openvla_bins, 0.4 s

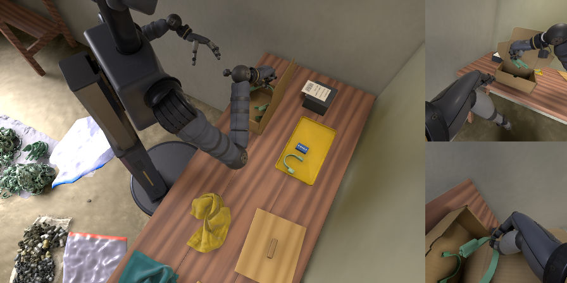R 242 -250 1213, 48 48 73, 50 -84 22, 0, tips 15 36 125, 17 50 125, 7 44 67, -10 41 60, -21 40 54. L -31 -380 1286, 23 94 25, -97 21 8, 96, tips 15 12 123, 21 -106 124, 4 -106 125, -13 -107 122, -28 -105 102. Base. Camera 1915, -3 -46 -89

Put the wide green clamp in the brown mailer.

129 137 146 128 128 128 1 128 128 128 128 128 128 128 128 128 128 128 128 128 128 128 128 128 128 128 128 128 255 128 128 128 128 128 128 128 128 128 128 128 128 128 128 128 128 128 128
